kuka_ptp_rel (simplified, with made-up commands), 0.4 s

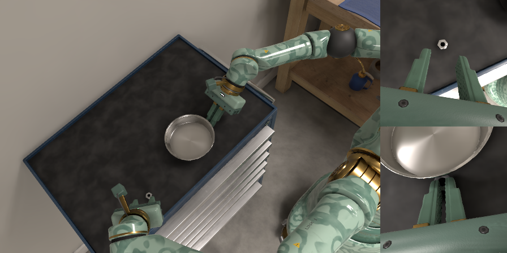R joints 87 -20 -74 51 -112 65 -44, 502 290 16, 2 71 -71, 100 -2 0, 7. L joints 20 115 -33 80 -46 69 -91, 434 598 78, 47 -32 -82, -56 -83 0, 34. Torso joints 274. Camera 114 586 946, 40 -23 -89, -68 -72 -12

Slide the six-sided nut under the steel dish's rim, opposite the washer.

R: PTP_REL {A1 2.19, A2 6.25, A3 0.31, A4 9.95, A5 -0.45, A6 2.54, A7 4.39}
R: GRIP(8.5)
L: PTP_REL {A1 -11.06, A2 -6.39, A3 12.31, A4 -3.47, A5 -5.08, A6 2.12, A7 -4.42}
